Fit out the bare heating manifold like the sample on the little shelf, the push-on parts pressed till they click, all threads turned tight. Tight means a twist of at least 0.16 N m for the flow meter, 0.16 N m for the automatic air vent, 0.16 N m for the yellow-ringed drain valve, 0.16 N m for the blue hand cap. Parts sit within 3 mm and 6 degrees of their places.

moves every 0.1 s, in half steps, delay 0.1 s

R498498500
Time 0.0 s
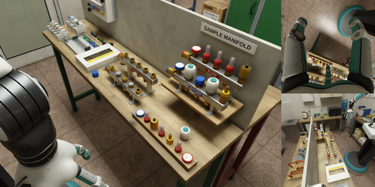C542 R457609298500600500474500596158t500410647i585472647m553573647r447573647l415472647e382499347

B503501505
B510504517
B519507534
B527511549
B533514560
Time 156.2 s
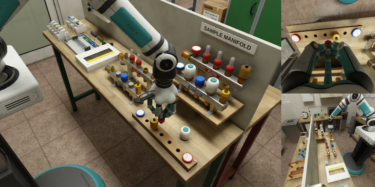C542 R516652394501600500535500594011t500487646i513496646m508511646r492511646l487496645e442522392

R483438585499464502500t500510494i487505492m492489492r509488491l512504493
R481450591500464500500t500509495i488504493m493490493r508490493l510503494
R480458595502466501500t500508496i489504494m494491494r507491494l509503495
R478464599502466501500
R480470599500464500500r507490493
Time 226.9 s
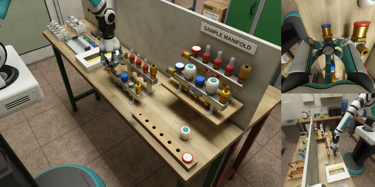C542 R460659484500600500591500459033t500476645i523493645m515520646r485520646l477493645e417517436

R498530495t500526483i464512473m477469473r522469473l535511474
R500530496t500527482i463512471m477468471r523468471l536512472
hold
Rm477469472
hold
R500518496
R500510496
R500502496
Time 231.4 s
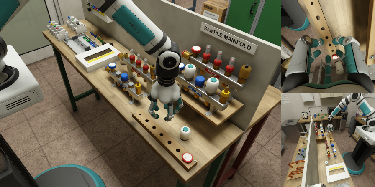C542 R520652389499600500578500437048t500468646i531490647m519526647r481526646l469490647e442522392

R554530411499506497500
R554534413499506497500
R550540416499506497500
R546542421498506499500
R536542439498504499500
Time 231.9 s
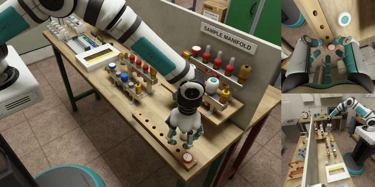C542 R535662366500600500574500433048t500468646i531490647m519526647r481526646l469490647e453537380

R521538461
R509526482
R501514496
R497506501501500498500
hold
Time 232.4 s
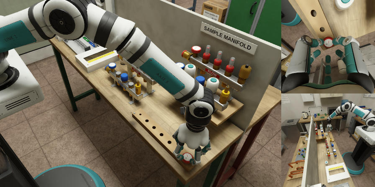C542 R539670359500600500573500432048t500468646i531490647m519526647r481526646l469490647e458548375

hold
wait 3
R495496502
hold
hold
hold
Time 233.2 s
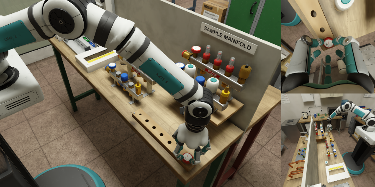C542 R539670359500600500573500432048t500468646i531490647m519526647r481526646l469490647e457548375

R497510503
R499524504
R499534504
R497532501
R496526500
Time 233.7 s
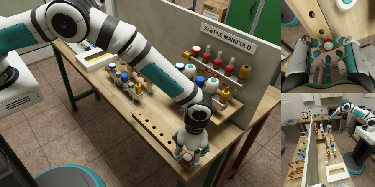C542 R539675359500600500573500432048t500468646i531490647m519526647r481526646l469490647e459551375

R498516499
hold
R497500501
hold
hold
Rt500501500i498501500m499498500r501499500l502500500
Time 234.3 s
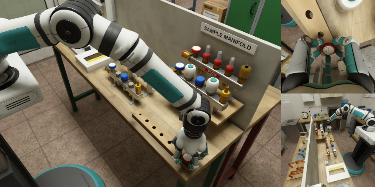C542 R539679360500600500573500432048t500468646i531490647m519526647r481526646l469490647e460554375

Rt500504500i495502500m497496500r503497500l505501500
R498496499500498500500t500507500m497496500r505494500
Rt500504501i495502500m497495500r503497501l505502500
R496498499500498500500t500504500i495501500m496495500r503496500l505502500
R496496500500498500500t500499500i497501500m498498500r500499500l502501500
R497478501t500510495i486504493m491489493r509488493l513504493
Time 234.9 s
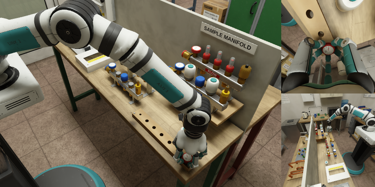C542 R539679359500600500574500433037t500474647i526492647m516521648r485522647l475492647e460554375

R495458502t500519490i474508484m484478484r516478484l525508485
R487444512t500524486i468510477m480473477r520473478l531511478
R476442525t500518491i474508484m484478484r516478485l525509485
R460438545t500518490i474508484m484478484r516478484l525509484
R449436562t500519490i473508483m484477483r517477483l526510483
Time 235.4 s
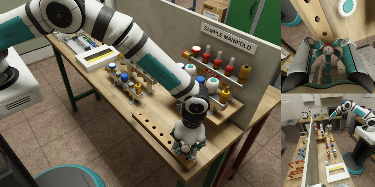C542 R537669362500600500575500433032t500476645i524493646m514520646r486520646l477492646e456545377

R442436575t500521488i471509481m483475481r518475481l528511481
R441440578t500520489i472509482m483476482r517476482l528510482
R442444581t500521488i470509481m483475481r518475481l529511481
R443448584t500524486i467510477m481472477r520472477l532512477
R446450587t500526483i464511473m479469473r522469473l535513473
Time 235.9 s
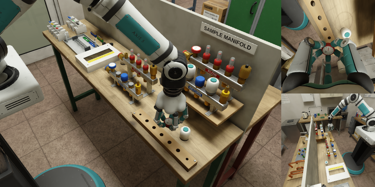C542 R521652383500600500575500433032t500476645i524493646m514520646r486520646l477492646e445525387

R446452587t500526484i465511474m479470474r521470474l534513474
R448456589i464511474r522469474l535513474
R449460592i465510475r521470475l534512475
R451462593t500523487i468509478m481473478r519473478l530512479
R452462595t500523486i467510477m481472477r519472477l531512477
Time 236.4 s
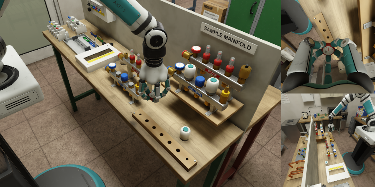C542 R508641407500600500575499433032t500476645i524493646m514520646r486520645l477492645e432513397

R454466596t500526483i464511473m479469473r521469473l535513473
R456468597t500525484i465510474m479470474r521470474l534513474
R457472599t500526483i464511473m479469473r521469473
R459474600502502501500t500523486i467510477m481472477r519471477l531512477
R461478601t500526484i464511473m479469473r521469473l534513474
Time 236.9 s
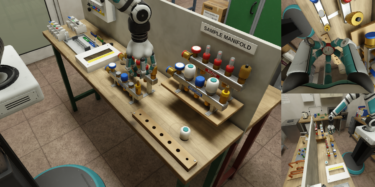C542 R496633434500600500575500433032t500476645i524493646m514520646r486520645l477492645e421507406

R462482601t500523486i467509477m481472477r519471477l531512477
R464486604t500523487i468509478m481473478r519472478l530512479
R465488605t500521488i470508481m483475481r517474481l528511481
R467492605t500520489i471508482m483475482r516475482l527511482
R470498604t500521488i470509481m483474481r517474481l528511481
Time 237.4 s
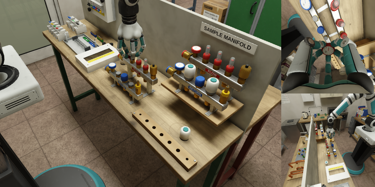C542 R486629462500600500574500433032t500476645i524493646m514520646r486520646l477492645e416507416

R472504605t500520489i471508482m483475482r516475482l527511482
R474510604t500521488i470509481m483474481r517474481l528511481
R478520600t500520489i472508482m484476482r516475482l526511482
R482530594l526511483
R488540568t500522487i468509479m482473479r518472479l530512480
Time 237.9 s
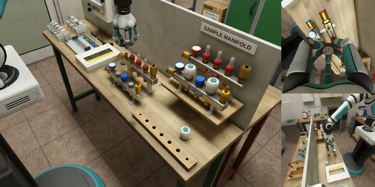C542 R479632490500600499574500433032t500476645i524493646m514520646r486520646l477492645e417513429

R494544540t500525485i465510475m479470475r520470475l533513476
R497532514t500528482i462511471m478468471r522467471l536514472
R497518501t500523486i468509478m481473478r518472478l530512478
Rt500519489i472508483m484476483r516475482l526511483
hold
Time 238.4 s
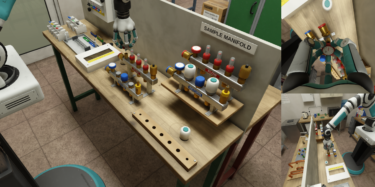C542 R478641498500600500574500433032t500476645i524493646m514520646r486520645l477492645e420520437

R501498496
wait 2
R499498497
R500498496
R500500494
hold
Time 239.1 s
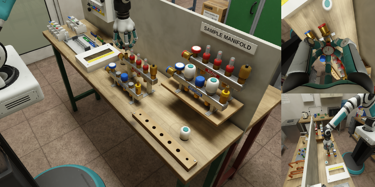C542 R478641498500600500574500433032t500476645i524493646m514520646r486520646l477492645e421520437

hold
hold
R500508496
R500520494
R500526496
R501526496
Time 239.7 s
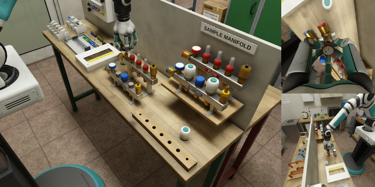C542 R478644497500600500574500433032t500476645i524493646m514519646r486520645l477492645e421521437

R500530496t500521488i470509481m482475481r516473480l528512481
R500530494t500524486i467510478m480472478r518471477l531513478
R500528494t500527483i464511473m478470473r520468473l534514474
R500530494i462512471m477468471r523468472l536512472
R500528494
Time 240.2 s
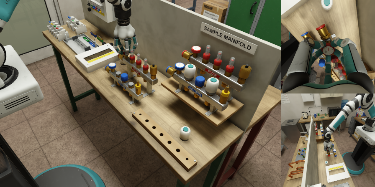C542 R478650498500600501574500433032t500476645i524493646m514519646r486520645l477492645e423523439

Rt500528482
R500520494
hold
R500518494
R500510494
R500502494
R500496494
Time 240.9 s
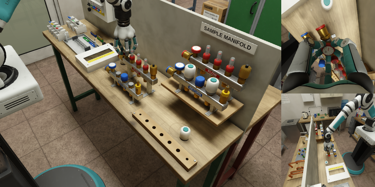C542 R478650498500600501574500433032t500476645i524493645m514519645r487520645l478492645e423524440

R500492494
hold
R500492494
hold
hold
R500492494498502499500t500515492i478507488m487482488r513482488l520507488
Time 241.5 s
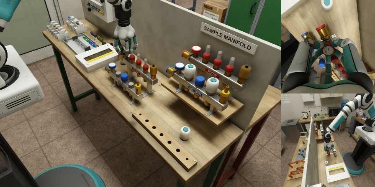C542 R478650498500600500574500433032t500476645i524493646m514519645r487520645l478492645e423523439

Rt500499500i499500500m500499500r500499500l501500500
R500492494500502500500i500501500m500501500r499500500l499500500
Ri500500499
R501494496500502500500t500501499i499501499m499500499r500500499
R501492496500504500500t500500499i499501499m500501499r499501499l500500499
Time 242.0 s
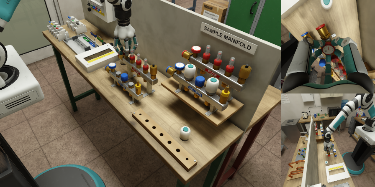C542 R478649497500600500573500432036t500473646i527491647m516521646r486521646l476491646e423523439

R501476498500502500500t500497499i503500499m502504499r497504499l495499499
R499458502500498500500t500494500i505499499m504506500r496506501l493499500
R492448527500486500500i505498500r496505501l493499501
R484456554500474500500t500497501m502503501
R480486576500466500500r498501501
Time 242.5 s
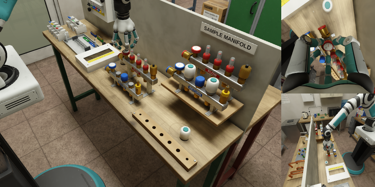C542 R477641501500600500577500436049t500467646i531491646m519526646r482526646l469490646e421521438

R480524582500464500500r499501501
R482556577500464500500l500500501
R485572565502466501500
R487582553502474501500
R488584543503484499500
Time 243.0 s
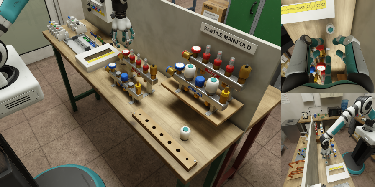C542 R473652521500600499593500463051t500467646i532490646m520527646r480527647l468490647e421533451

R491574529
R494558515
R499536504
R499518497
hold
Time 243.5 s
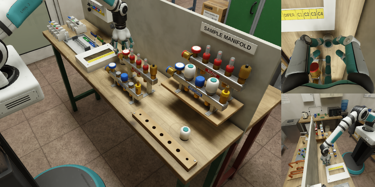C542 R471668528500600500594500467051t500467646i532490646m520527646r480527647l468490647e423546458

R499500497500500500500
hold
hold
R498510499
R496524500
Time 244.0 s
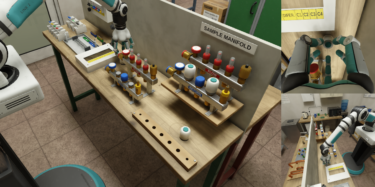C542 R471669528500600500594500467051t500467646i532490646m520527646r480527647l468490647e424547459

R496534500
R498534499
R499528497
R500518496
R500508496
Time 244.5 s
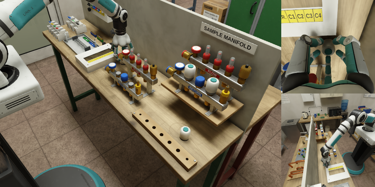C542 R470677528500600500594500467051t500467646i532490646m520527646r480527647l468490647e425553461

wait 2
Ri499500501m499499501r501498500l502501500
R501496498500498500500t500504501i496501501m497496501r503496500l505502500
Rt500508500i493502500m497496500r503496500l505502500
R499498497500498500500t500505501i494502500m496495500r503495500l505502500
R499498497500496500500t500505500i494502500m496495500r503495500l506502500
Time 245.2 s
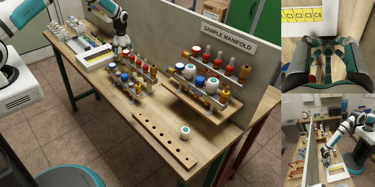C542 R471678528500600500595500468044t500470647i529491647m518524647r482524647l472491647e425553461

R499494497t500501499i499500499m499498499r501499499l502500499
R499478497t500510495i486504493m491488492r509489493l514504493
R500458496t500519490i475508485m484478484r516479485l525508485
R497430490t500522488i472509482m482475481r518476482l528509482
R495410485500502500500t500524486i469510479m480473478r520474479l532510478
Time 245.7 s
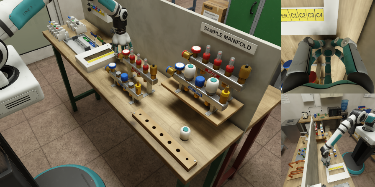C542 R470674528500600500595500470036t500474646i524492646m515521646r484521646l476492646e424551460

R490398475500504500500t500527483i466511475m478470474r522471475l535511474
R483400464i465511475m477470474r522470475l536511474
R479406447500502500500t500528483i464512474m477469473r523469474l537511473
R478416434500502500500i464512473m476468472r523469473l538510472
R476430421499504502500t500528482r523468472
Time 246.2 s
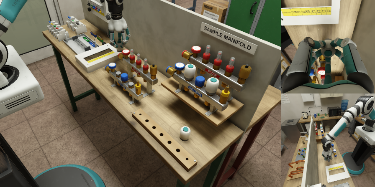C542 R467650521501600500595499468035t500475645i523492645m515520646r485521645l476493645e418530450

R476446410499504502500
R479466401
R484482394500502500500
R495500392
R505514393497504501500
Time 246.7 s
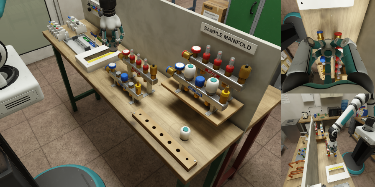C542 R462638497500600501594500465034t500475645i523492645m515520646r485521645l476493645e411512434

R519532403497504501500
R531542417
R530548443500502500500
R523544468
R511530487
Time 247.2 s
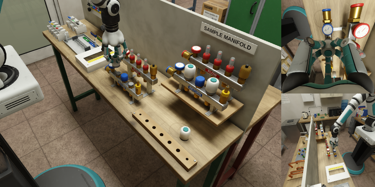C542 R467647474500600500593500463034t500475645i523492645m515520646r485521645l476493645e415510426

R504516495
R499504497
Rm475469471r524469472
R499498497
hold
